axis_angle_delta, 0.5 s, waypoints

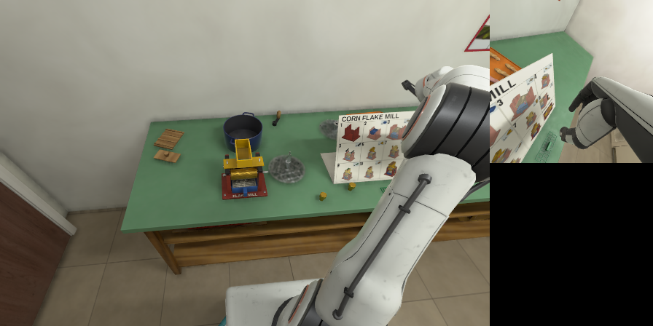R 538 -529 202, 0 -2 -100, 6 -100 2, 27, tips 22 33 177, 22 100 178, 9 62 105, -14 57 94, -30 55 85. Base. Head -5 48. Camera 20 147 767, 67 -6 -74, -9 -100 0

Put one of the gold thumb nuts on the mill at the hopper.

position: -1.0 16.4 -9.8; rotation: 0.09 -0.03 1.00 7.7; gripper: 2.5; thumb: 0.0 0.1 0.0; index: 0.0 -0.1 0.0; middle: 0.0 0.0 0.1; ring: 0.0 0.0 0.0; little: 0.0 0.1 0.0
base: 0.0 0.0 0.0
